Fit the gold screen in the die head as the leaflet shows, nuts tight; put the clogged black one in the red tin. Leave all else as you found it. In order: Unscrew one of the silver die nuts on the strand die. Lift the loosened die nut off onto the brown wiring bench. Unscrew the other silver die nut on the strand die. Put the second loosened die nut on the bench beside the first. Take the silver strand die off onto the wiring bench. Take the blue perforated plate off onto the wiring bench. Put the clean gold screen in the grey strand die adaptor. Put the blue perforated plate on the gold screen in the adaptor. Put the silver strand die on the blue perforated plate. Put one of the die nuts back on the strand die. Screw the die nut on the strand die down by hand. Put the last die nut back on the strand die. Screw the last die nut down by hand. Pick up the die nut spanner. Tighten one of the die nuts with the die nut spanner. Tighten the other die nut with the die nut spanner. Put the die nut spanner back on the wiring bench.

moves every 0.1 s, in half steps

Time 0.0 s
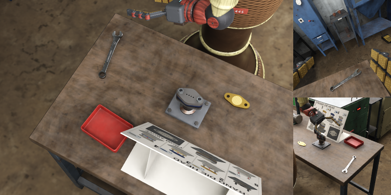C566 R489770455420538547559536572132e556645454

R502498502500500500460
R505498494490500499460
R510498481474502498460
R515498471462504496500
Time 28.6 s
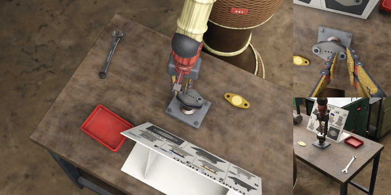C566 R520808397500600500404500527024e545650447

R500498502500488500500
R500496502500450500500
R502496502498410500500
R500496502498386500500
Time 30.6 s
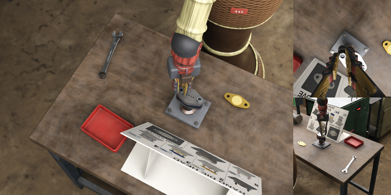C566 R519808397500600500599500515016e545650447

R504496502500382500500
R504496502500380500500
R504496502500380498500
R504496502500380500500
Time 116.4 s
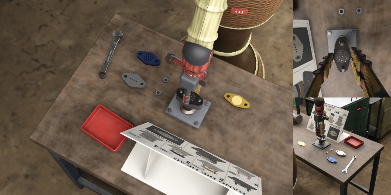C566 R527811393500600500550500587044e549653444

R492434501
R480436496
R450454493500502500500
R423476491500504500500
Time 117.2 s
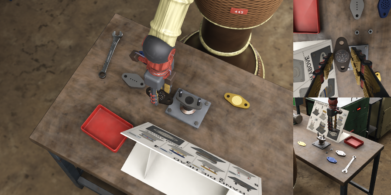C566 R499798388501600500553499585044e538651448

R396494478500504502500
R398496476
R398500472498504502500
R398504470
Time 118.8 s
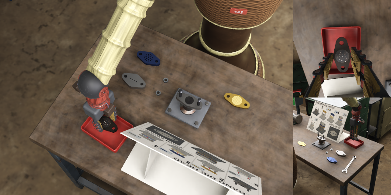C566 R456822376500600500558500581044e512689439

hold
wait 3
R504494502
hold
hold
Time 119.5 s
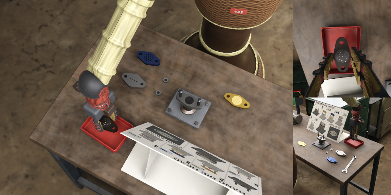C566 R456822376500600500558500581044e512689439

hold
R504514500500502500500
R504534498
R504550498
R500546498
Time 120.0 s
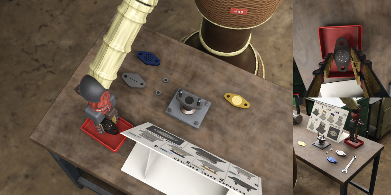C566 R456828375500600500559500581044e511694438

R502536502
R502522502
R502506502
hold
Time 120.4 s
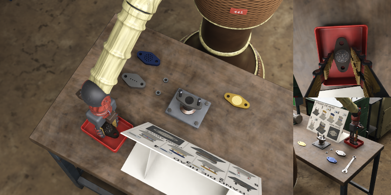C566 R456834375500600500559500581044e511699437

hold
hold
hold
R502498502500500500511
hold
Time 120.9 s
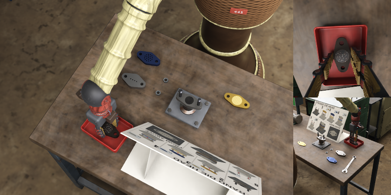C566 R456834375500600500559500581044e511699437

hold
hold
hold
hold
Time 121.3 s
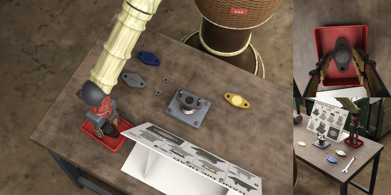C566 R456835375500600500559500581055e511700437

R504482500
R504460500
R502434500
R502416502
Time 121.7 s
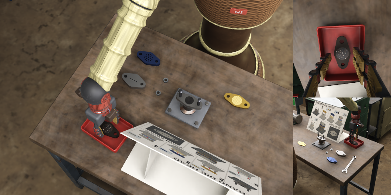C566 R456829375500600500559500581055e511694438

R502404502
R502396502
R519400510498498500500
R544412520496498502500
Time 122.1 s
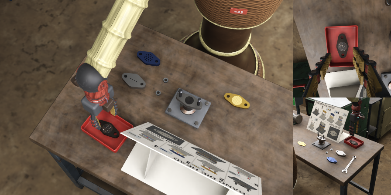C566 R456812375499600499559501581055e514679441

R575438533492498503500
R594464543489498507500
R606486550487498507500
R608492548487498507500
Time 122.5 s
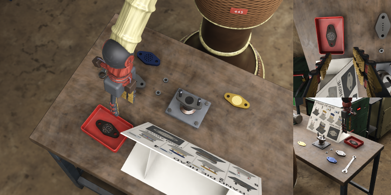C566 R471801382495600492557509581055e526659448

R606494546487498507500
R606494548487498507500
R608494548487498507500
R608492548487498507500
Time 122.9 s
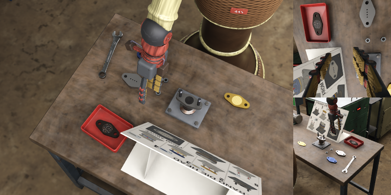C566 R493801391490598482556520581055e538648456

R610492546487498505500
R611492542490498503500
R600494531
R583498520
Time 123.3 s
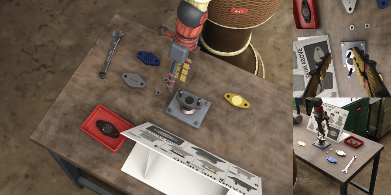C566 R514800400486596474554529579055e550641461

R570498509502498498500e529490487
R566500508504498498500
R580498505506498497500
R602498504511500495500
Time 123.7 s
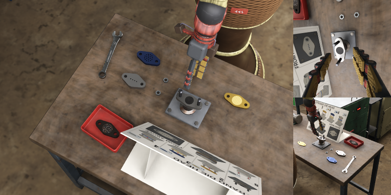C566 R531800403488596476553527580055e558639462

R617500497517500492500
R621504491521498490500
R616512483521498488500
R610520482521498486500
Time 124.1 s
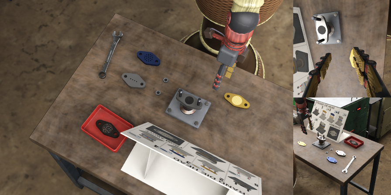C566 R554801401492599488554514583055e569640457

R593538489519498486500
R573558491515498489500
R544576498509498491500
R522582500505498494500
